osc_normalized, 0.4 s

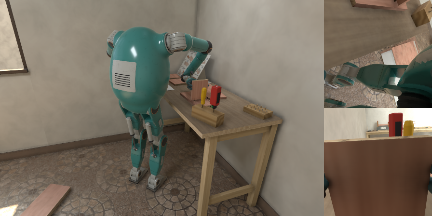R 193 -344 886, -66 -75 1, -75 66 0, 116, tips 0 -67 146, 12 66 147, -12 66 147. L 231 13 877, -31 -76 -57, -71 -22 67, 126, tips 0 75 145, 12 -74 147, -12 -73 147. Base. Camera -1131 -784 1325, 80 45 -41, 49 -87 1

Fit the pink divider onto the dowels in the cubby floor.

[-0.003, 0.001, 0.000, 0.000, 0.000, 0.000, -0.99, 0.000, -0.200, -0.022, 0.000, 0.174, -0.020, 0.000, 0.175, -0.020, 0.000, 0.000, 0.000, 0.000, 0.000, 0.000, -1.00, 0.000, 0.000, 0.000, 0.000, 0.000, 0.000, 0.000, 0.000, 0.000, 0.000, 0.000, 0.000]
